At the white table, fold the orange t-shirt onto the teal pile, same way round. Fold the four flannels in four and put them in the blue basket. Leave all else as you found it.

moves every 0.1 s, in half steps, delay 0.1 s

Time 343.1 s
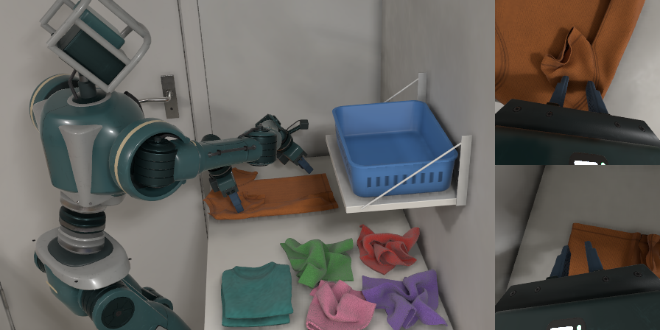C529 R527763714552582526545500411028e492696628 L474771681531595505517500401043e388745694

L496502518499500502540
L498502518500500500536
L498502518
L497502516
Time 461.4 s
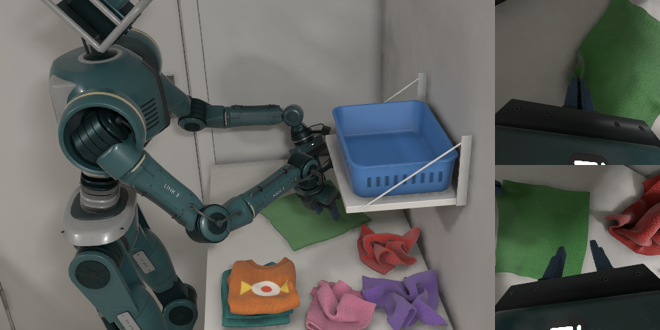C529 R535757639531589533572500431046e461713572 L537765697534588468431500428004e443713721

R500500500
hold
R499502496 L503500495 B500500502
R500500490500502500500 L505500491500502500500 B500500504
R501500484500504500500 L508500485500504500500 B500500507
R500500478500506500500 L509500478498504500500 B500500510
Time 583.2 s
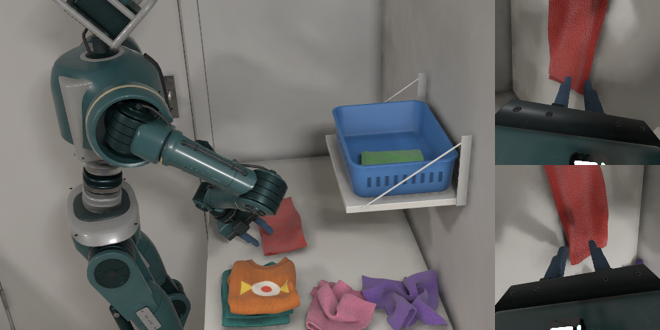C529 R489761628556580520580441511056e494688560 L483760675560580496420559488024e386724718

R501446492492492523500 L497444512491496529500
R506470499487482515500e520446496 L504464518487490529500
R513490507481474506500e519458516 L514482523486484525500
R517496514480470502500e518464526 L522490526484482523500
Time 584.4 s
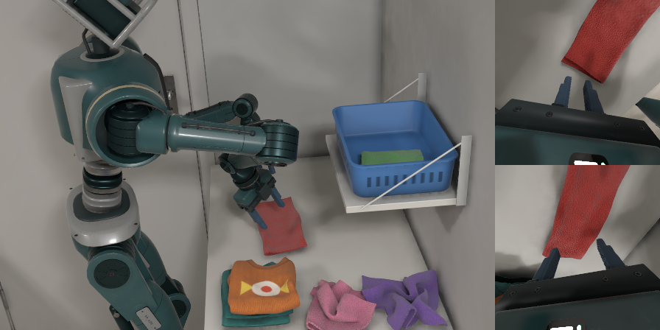C529 R499755640540591510557467575070e503665574 L499751692520595477416505446024e416722717

R516500523480468498500 L532496523489482509500
R514502523482466498500 L534494525494480501500
R514504523484466499500 L534494525498480498500
R514506523484464499500 L534494525498480498500
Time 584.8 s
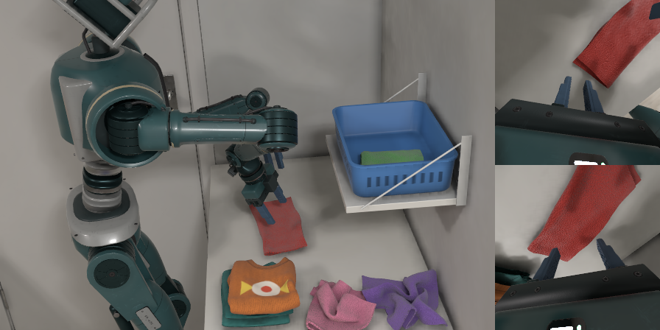C529 R502756644539592508539476589070e503662582 L505750697521595475423500436024e422720716

R514508523484464499500 L532496523498480498500
R514510523484466499500 L532496523498480498500
R514510523484466499500e496510522 L532496521498480496500
R512512523484466499500e496510518 L532494521498480496500
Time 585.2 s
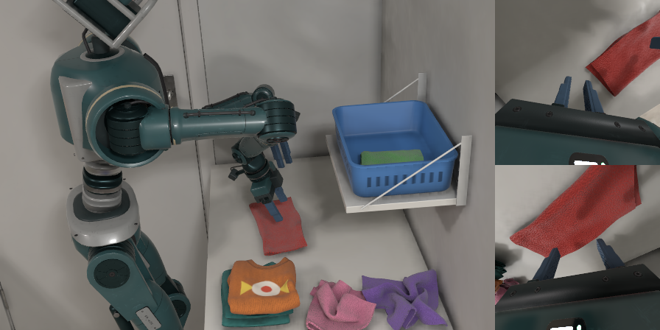C529 R505757649538592507515486598070e502661588 L512749701526594477433500426024e426719715

R510514521484466499500 L530496521498480498500
R510512523484466499500e494510526 L528496521498482498500
R510510519486472499500e495520512 L523498516498484498500
R507508513490480499500e498514504 L517498510500488498500
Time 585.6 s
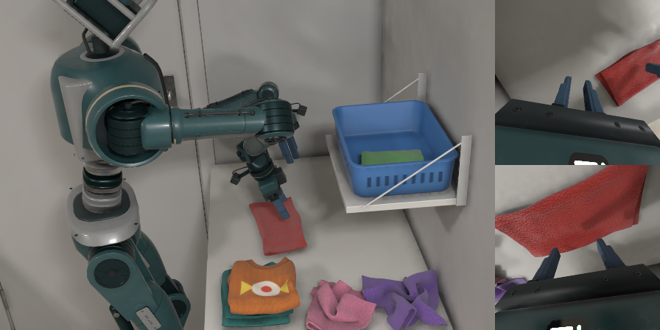C529 R507760654537593505490499600070e501663592 L518749706530593479444500417024e429718714

R503506506494488499500 L510500505
hold
hold
hold
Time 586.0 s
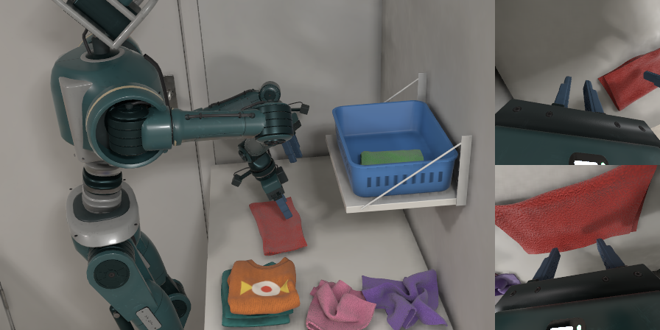C529 R507761654537593505487500599070e501664593 L519749706531593480445500416024e429718714

R500506500
R500512504
R501520506502498502500
R501524508502496502500
R501528508500496502500
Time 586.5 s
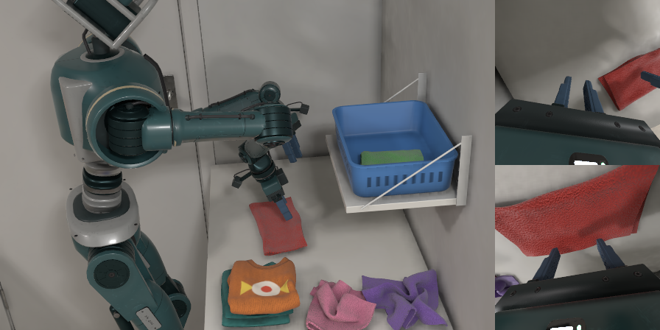C529 R507764655536593505486500599070e500667594 L519749706531593480445500416024e429718714

R501528510500498502500
R501522508500498502500
R499516506500498502500
R500508504
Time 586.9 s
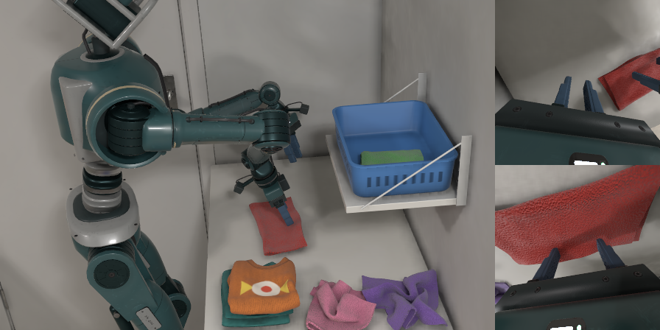C529 R508769657534594506484500599070e499671596 L519749706531593480445500416024e429718714

hold
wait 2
R500502498
R500504498
R500508500
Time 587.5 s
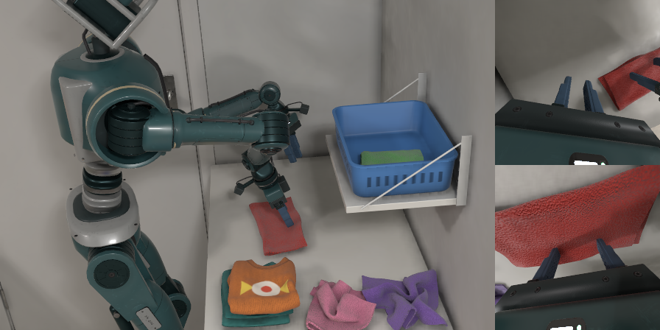C529 R508770657534594506484500599070e499671596 L519749706531593480445500416024e429718714

R500508502
R500508500
R500508500
R500508500
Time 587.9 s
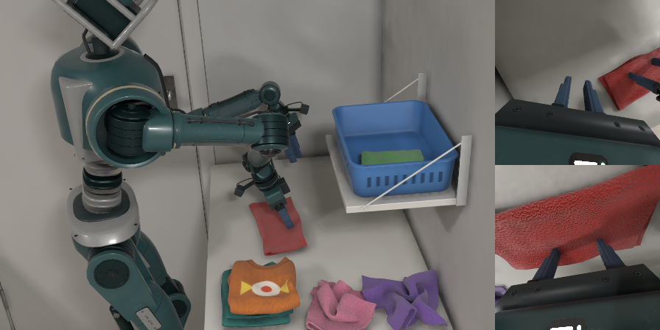C529 R508771657534594506484500599070e499672596 L519749706531593480445500416024e429718714

R500508500
hold
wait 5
R500506500500500502497
hold
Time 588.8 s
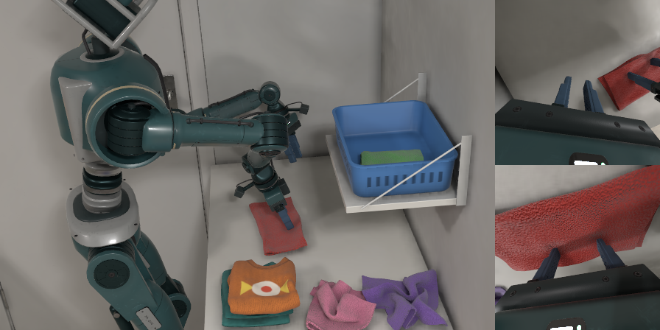C529 R508772657534594506484500599070e498673597 L519749706531593480445500416024e429718714

R500508500500500500497
hold
R500506498500500500497
hold
